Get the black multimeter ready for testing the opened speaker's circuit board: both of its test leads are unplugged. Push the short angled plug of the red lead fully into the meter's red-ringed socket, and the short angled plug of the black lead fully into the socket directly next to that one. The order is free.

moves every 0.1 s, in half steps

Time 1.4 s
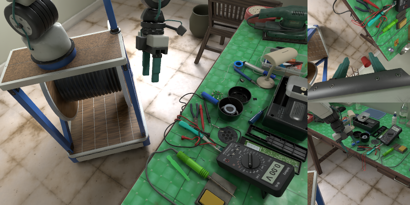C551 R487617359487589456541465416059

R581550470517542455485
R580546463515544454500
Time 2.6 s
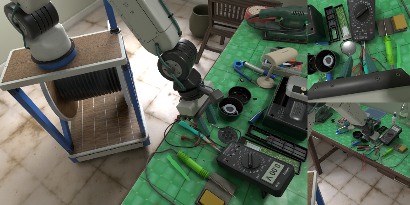C551 R527636324538588471439500421036

R503498495499502497500
hold
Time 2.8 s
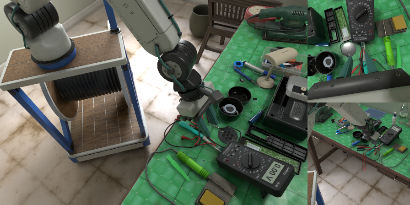C551 R527636324538588470438500421036

R500500500500500500500
R500500500
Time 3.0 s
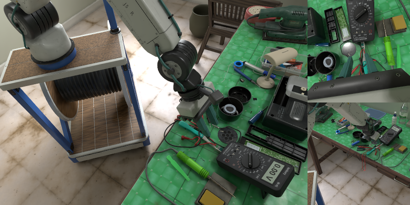C551 R527636324538587470438500421036

R500500500500500500477
R500506500
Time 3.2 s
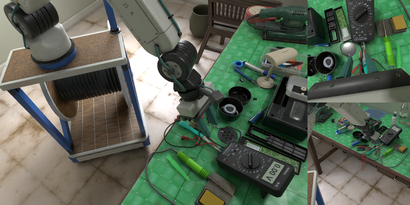C551 R527636324538587470438500421036

R502514501
R502522501
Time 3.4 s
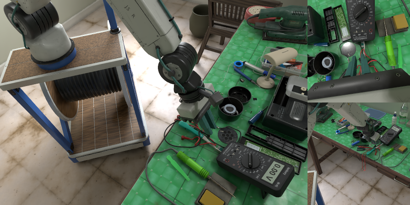C551 R527638324538587470438500421013

R503530499
R503528499
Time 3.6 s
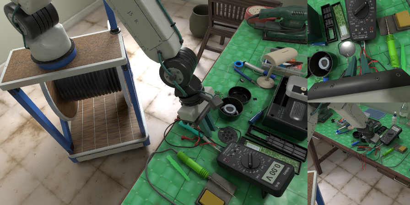C551 R528641324538587470438500421013

R500522500
R499514502
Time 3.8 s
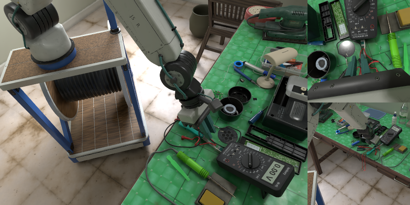C551 R528644324538588470438500421013

R500506500
hold
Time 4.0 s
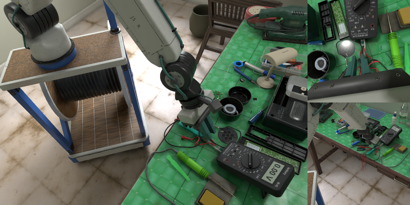C551 R528644324538587470438500421013

R500500500500500500487
hold
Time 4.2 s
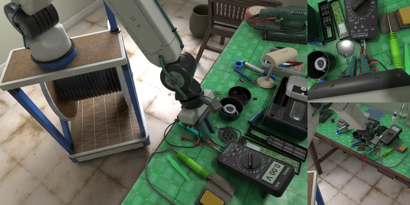C551 R528644324538587470438500421013

hold
hold
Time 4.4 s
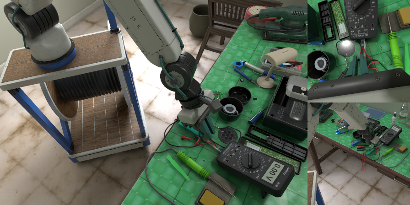C551 R528644324538587470438500421008

hold
hold
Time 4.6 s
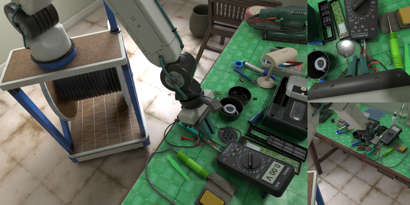C551 R528644324538587470438500421008

hold
hold
